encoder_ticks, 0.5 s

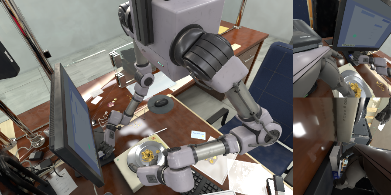R joints -7 -3 49 -68 44 -24, 416 -101 40, 85 8 -51, 0 99 15, 41, tips 15 8 124, 24 85 126, 5 43 74, -11 40 66, -27 38 59. L joints -35 26 130 63 -55 11, 261 171 233, -21 -72 -66, -98 19 10, 71, tips 15 12 123, 26 -104 125, 5 -43 74, -11 -40 66, -27 -37 60. Torso joints 631. Base. Camera 361 498 955, -30 -65 -70, -86 50 -9
1972,2017,2604,1278,2554,1778,41,15,8,124,24,85,126,5,43,74,-11,40,66,-27,38,59,1648,2344,3524,2767,1427,2171,71,15,12,123,26,-104,125,5,-43,74,-11,-40,66,-27,-37,60,631,0,0,2048

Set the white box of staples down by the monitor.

1808,2035,2863,1192,2537,1914,41,15,8,124,24,85,126,5,44,73,-11,40,66,-27,38,59,1648,2344,3524,2767,1427,2171,71,15,12,123,26,-105,125,5,-43,74,-11,-40,66,-27,-38,59,631,0,0,2048
